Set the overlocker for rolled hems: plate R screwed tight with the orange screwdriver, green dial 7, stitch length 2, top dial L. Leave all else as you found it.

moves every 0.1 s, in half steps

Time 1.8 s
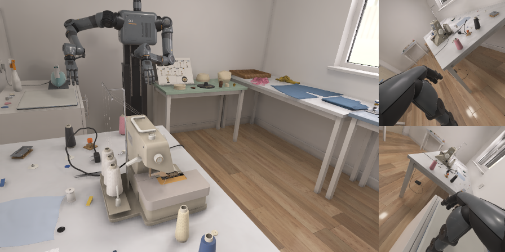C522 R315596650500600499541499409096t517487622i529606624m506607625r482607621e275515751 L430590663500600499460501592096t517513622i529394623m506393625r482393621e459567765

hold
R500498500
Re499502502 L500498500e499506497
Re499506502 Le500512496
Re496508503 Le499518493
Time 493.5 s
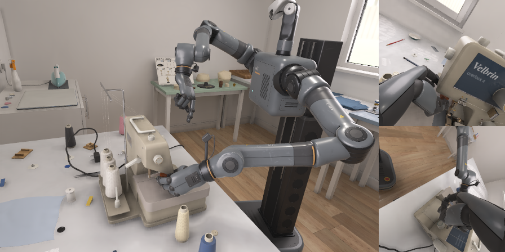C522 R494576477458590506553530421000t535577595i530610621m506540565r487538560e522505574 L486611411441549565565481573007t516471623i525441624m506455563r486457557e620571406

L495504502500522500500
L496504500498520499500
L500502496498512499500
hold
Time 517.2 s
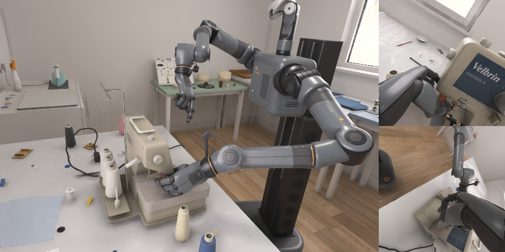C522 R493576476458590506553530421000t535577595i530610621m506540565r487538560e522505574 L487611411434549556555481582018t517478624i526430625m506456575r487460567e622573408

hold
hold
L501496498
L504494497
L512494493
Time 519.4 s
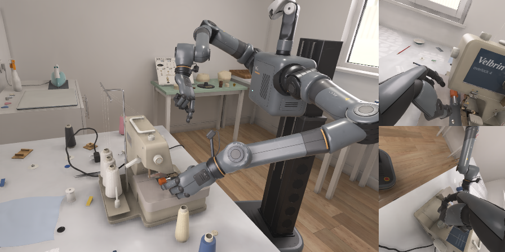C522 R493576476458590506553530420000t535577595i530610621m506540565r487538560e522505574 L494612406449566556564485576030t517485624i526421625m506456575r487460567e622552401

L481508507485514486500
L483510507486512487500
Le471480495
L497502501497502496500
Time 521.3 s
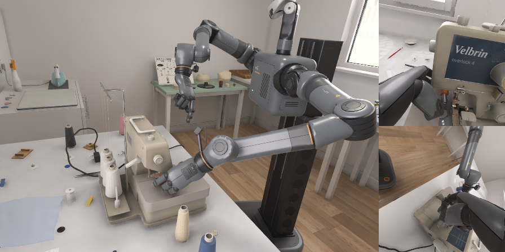C522 R493576476458590506553530420000t535577595i530610621m506540565r487538560e522505574 L488614412458573553568487572030t517485624i526422625m506456575r487460567e612550400

Lt500495500
Lt500496500i499505500
Lt500496500i499505500
Lt500496500i499505500
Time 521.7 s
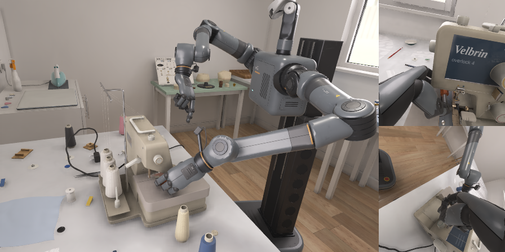C522 R493576476458590506553530420000t535577595i530610621m506540565r487538560e522505574 L488614412458573553568487572022t517480624i526428625m506456575r487460567e612550400

Lt500499500i500502500
Lt501495499i500505499m500500499r500500499
Lt501490498i499510498m500500497r500500497
Lt501488498i499511497
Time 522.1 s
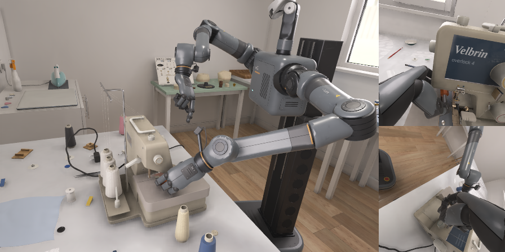C522 R493576476458590506553530420000t535577595i530610621m506540565r487538560e522505574 L488614412458573553568487572020t517479624i526429625m506456574r487460566e612550400

Lt501487498i499513497m500500497r500500497
Lm500500497r500500497
Lm500500497r500500497
Lm500500497r500500497
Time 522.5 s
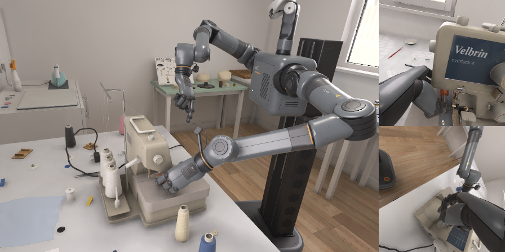C522 R493576476458590506553530420000t535577595i530610621m506540565r487538560e522505574 L488614412458573553568487572019t516479624i526430625m506456569r487459561e612550400

hold
Lm500500497r500499497
hold
Lt503487497m500500497r500499498
hold
Lm500499498r500499499
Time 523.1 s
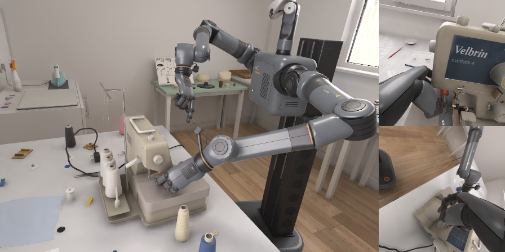C522 R493576476458590506553530420000t535577595i530610621m506540565r487538560e522505574 L488614412458573553568487572019t516478623i526430625m506456565r487458558e612550400

hold
hold
hold
L501498498
L502496496
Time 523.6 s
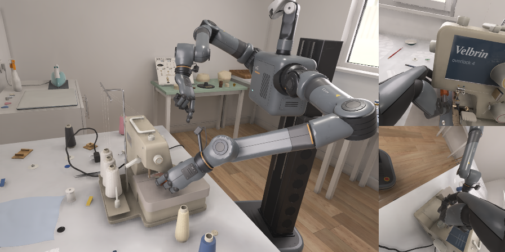C522 R493576476458590506553530420000t535577595i530610621m506540565r487538560e522505574 L489614412458573553568487572020t516478623i526430625m506455564r486458557e612550400

L507494490
L513492486
L520492481
L526492479
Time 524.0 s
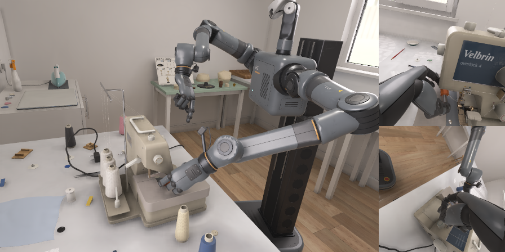C522 R493576476458590506553530420000t535577595i530610621m506540565r487538560e522505574 L492613408458573553568487572020t516478623i526430625m506455564r486458557e614545400

L529494481
L530494483
L518496491
L506498496
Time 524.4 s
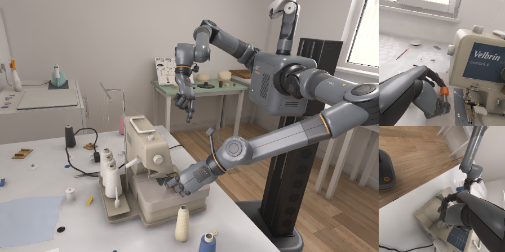C522 R494576476458590506553530420000t535577595i530610621m506540565r487538560e522505574 L497612405458573553568487572020t516478623i526430625m506455564r486458557e617539400

hold
L500500500
hold
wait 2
L509492495491506500500
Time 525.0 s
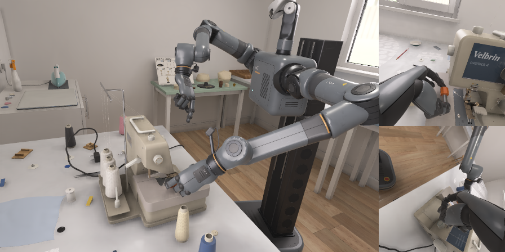C522 R493576476458590506553530420000t535577595i530610621m506540565r487538560e522505574 L497612405458573554568487572020t516478623i526430625m506455564r486458557e617539400

L520482492482512500500
L529474490475516501500
L531472491471520504500
L529476492469520505500
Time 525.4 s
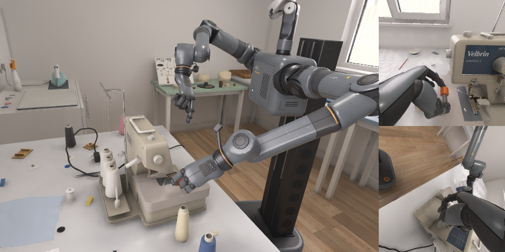C522 R493576476458590506553530420000t535577595i530610621m506540565r487538560e522505574 L502607403463581545576499565020t516478623i526430625m506455564r486458557e621532401

L524484492467520504500
L518492495467518504500t504488498
L512496499467518504500
L511498501467518504500
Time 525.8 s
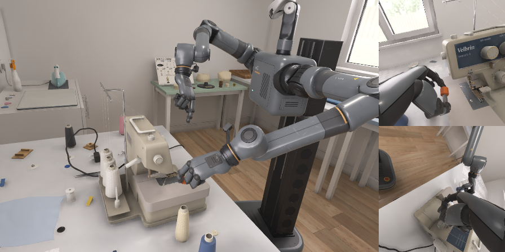C522 R493576476458590506553530421000t535577595i530610621m506540565r487538560e522505574 L506605401465589528584517552020t517479623i526430625m506455564r486458557e627534402

L512500499465518503500
L512500499467518504500
L511498501467518504500t501488498
L513500502467518504500
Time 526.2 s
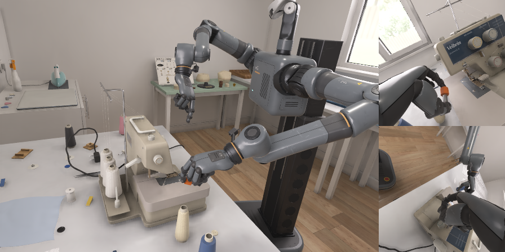C522 R493576476458590506553530421000t535577595i530610621m506540565r487538560e522505574 L509605400465593509589530534020t518479623i526430625m506455564r486458557e632539403

L513500500467518504500
L513500500467518504500
L514502498469518505500
L521510493469518505500
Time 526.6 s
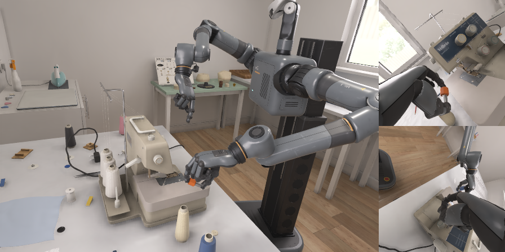C522 R493576476458590506553530420000t535577595i530610621m506540565r487538560e522505574 L511605400463592493591538516020t517479623i526430625m506455564r486458557e637544405

L535520483469520500500
L554532471470524497500
L570542461473526496500
L576548457473526496500
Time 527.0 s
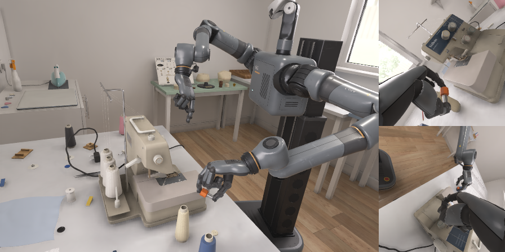C522 R493576476458590506553530420000t535577595i530610621m506540565r487538560e522505574 L522612394460589477592539489020t517479623i526430625m506455564r486458557e646549410

L574548458473526496500
L562544472472524498500
L549540486470522501500
L539538497470520503500
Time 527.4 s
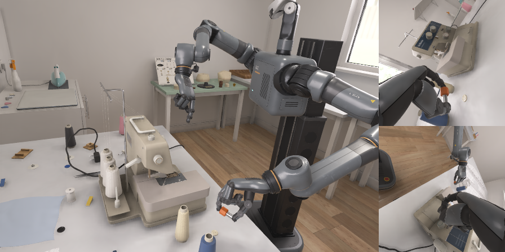C522 R493576476458590506553530421000t535577595i530610621m506540565r487538560e522505574 L534620387457584468589533468020t517479623i526430625m506455564r486458557e655557418

L538538500468520502500
L537536502469522500500e524550543
L535534501470522501500e522550546
L531530500474518503500e515538538
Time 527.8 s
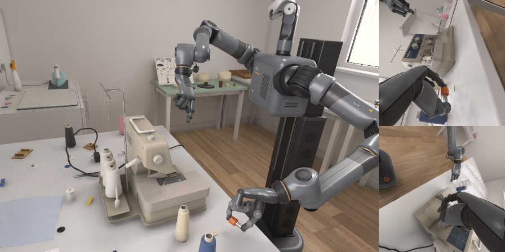C522 R493576476458590506553530421000t535577595i530610621m506540565r487538560e522505574 L543629387448573455580523445020t517479623i526430625m506455564r486458557e660569428

L522524500479512501500e510526529
L513524502488508501500e502522519
L504524502
L500522500
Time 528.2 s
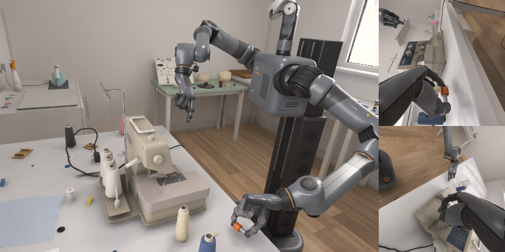C522 R493576476458590506553530420000t535577595i530610621m506540565r487538560e522505574 L546634387444567452576519438020t517479623i526430625m506455564r486458557e661574433

L500516500
L500510500
L500506500
L500504500
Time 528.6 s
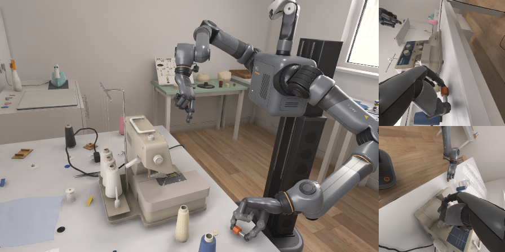C522 R493576476458590506553530420000t535577595i530610621m506540565r487538560e522505574 L546636386444568452576519438020t517479623i526430625m506455564r486458557e660575433

hold
hold
Lt501491499i499509498
Lt501494500i499506499
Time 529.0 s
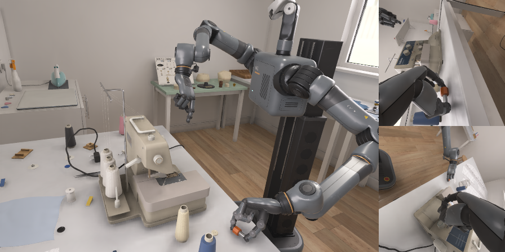C522 R493576476458590506553530420000t535577595i530610621m506540565r487538560e522505574 L546637386444568452576519438020t516479624i526430625m506455564r486458557e660576433

Lt501494499m500500501r500500501
Lm500500502
Lr500501502
hold
L500500500
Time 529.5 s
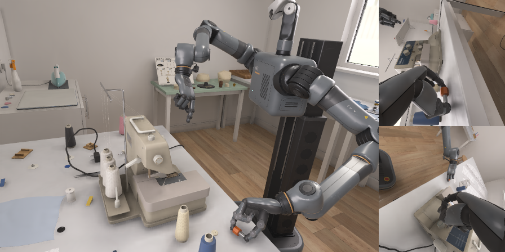C522 R493576476458590506553530420000t535577595i530610621m506540565r487538560e522505574 L546637386444568452576519438021t516479624i526430625m506455566r487458559e660576433

L500502500
L500504500
L500506500
Lt503493499m500501501
L500504500t503492499i499508498
Lt503491499i499509498m500500499r500499499
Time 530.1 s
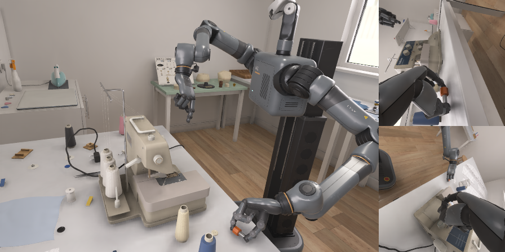C522 R493576477458590506553530420000t535577595i530610621m506540565r487538560e522505574 L546637387444568452576519438020t515479623i526430625m506456566r487458559e660576433

Lt504490499i499510498m500499498r500499498
Lt504488498i499511497
Lt504487498i499512497
Lm500500499
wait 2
L500504500497500496500
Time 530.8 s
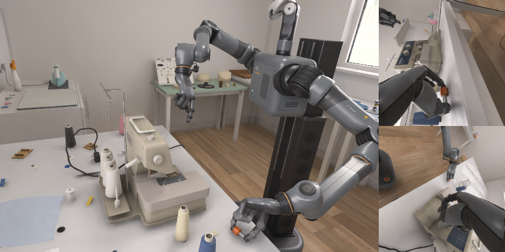C522 R494576477458590506553530420000t535577595i530610621m506540565r487538560e522505574 L546637387444568452576518438020t515479624i526430625m506455564r486458557e660576433

L499502502494500495500
L499502502495500496500
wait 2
Lt501494499i499506499
Lt499500500i500501500
Lt500501500i500499500
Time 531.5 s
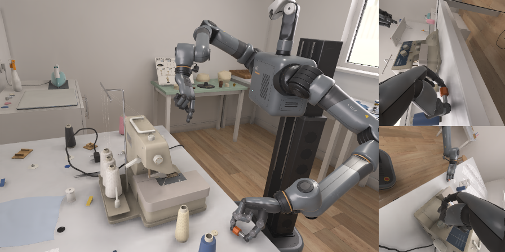C522 R493576476458590506553530420000t535577595i530610621m506540565r487538560e522505574 L546637387446568450577515438022t516480624i526430625m506455564r486457557e660574432

Lt500501500i500498500
Lt501502500i500498500
Lt501503500i500498500
Lt501508500i500494500m500501504r500501503
Lt502508500m500500506r500501505
